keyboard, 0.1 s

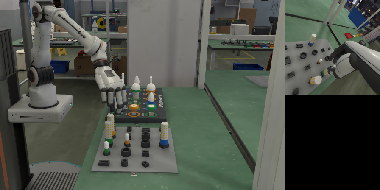R -114 493 1242, -1 100 1, 57 1 -82, 27, tips 21 42 176, 34 91 178, 9 91 178, -14 57 94, -30 55 85. Base. Camera 662, 0 32 95, 100 -1 0

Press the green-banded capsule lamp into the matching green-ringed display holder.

> a7 f6 s20
